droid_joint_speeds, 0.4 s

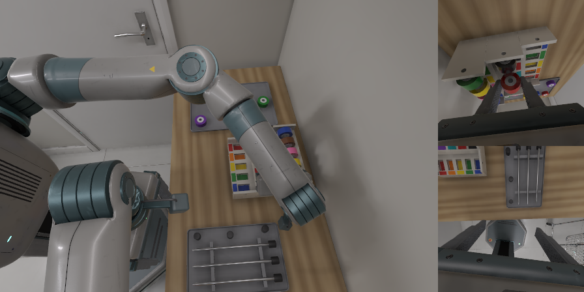R joints 98 17 -79 119 -77 98 -76, 443 -6 1061, 0 0 -100, 0 -100 0, 128. L joints 96 9 -116 62 88 -105 -31, 706 219 926, -12 62 -78, -98 -17 2, 49. Torso joints 690. Base. Camera 600 -59 1556, -8 47 -88, 99 11 -3

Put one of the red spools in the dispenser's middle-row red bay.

[0.00, 0.00, 0.00, 0.00, 0.00, 0.00, 0.00, 0.00, -0.03, -0.02, 0.00, -0.04, -0.02, 0.00, -0.01, 0.65, 0.000, 0.000, 0.000, 0.000]
